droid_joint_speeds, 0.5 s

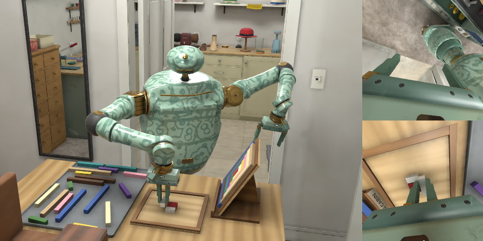R joints 103 43 -100 94 122 -98 110, 534 -228 56, -1 1 -100, -50 -87 0, 16. L joints 30 112 -27 138 142 -91 47, 259 361 111, -22 -15 -96, -21 -96 19, 110. Torso joints 276. Base. Camera 1736 -571 806, -89 30 -33, 31 95 2

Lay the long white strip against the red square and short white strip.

[-0.07, -0.02, -0.01, -0.02, -0.08, 0.06, -0.01, 0.91, 0.00, 0.00, 0.00, 0.00, 0.00, 0.00, 0.00, 0.00, 0.000, 0.000, 0.000, 0.000]
